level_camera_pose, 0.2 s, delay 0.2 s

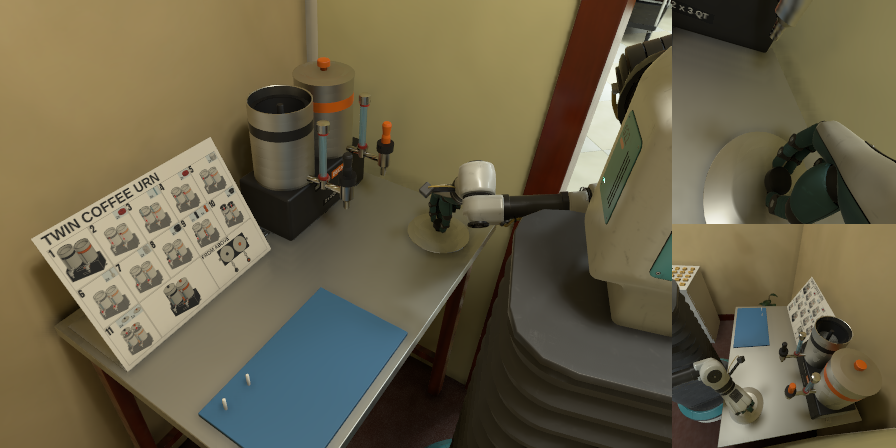R 262 792 964, 0 100 0, -18 0 98, 26, tips 15 25 125, 24 66 126, 7 66 126, -10 40 66, -22 39 59. Base. Camera 833, 0 64 77, 100 -1 0
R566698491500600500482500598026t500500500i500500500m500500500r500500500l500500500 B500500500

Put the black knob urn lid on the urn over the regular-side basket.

R566698491500600500482500598008t502523493i498489497m499490496r500500497l501500497
